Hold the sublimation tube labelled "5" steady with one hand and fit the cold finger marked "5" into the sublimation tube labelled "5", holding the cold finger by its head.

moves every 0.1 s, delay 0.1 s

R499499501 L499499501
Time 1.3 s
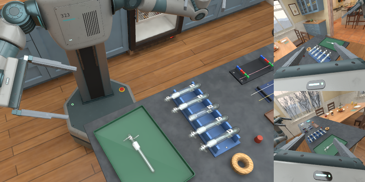C554 R455632347593536504488541410128e350680356 L565631443481533407403510523128e583690529

R504505501500501501500 L499504494501501499500
R512514501500503503500 L499511483502503497500
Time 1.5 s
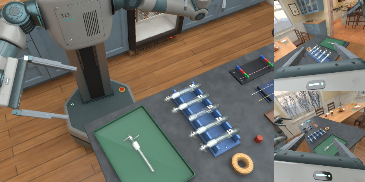C554 R455632347593536504488541410128e350680356 L565631443481533407403510523128e583690529

R522528501500506505500 L499522467504506494500
R531539501501509508490 L500531454506508492492
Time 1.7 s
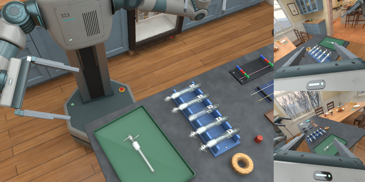C554 R457635347592538503486541410128e350680356 L565633440480534408404511525128e583690528

R536548501501511509500 L500538446507510490500
R538551501501513510481 L500542443508511489484
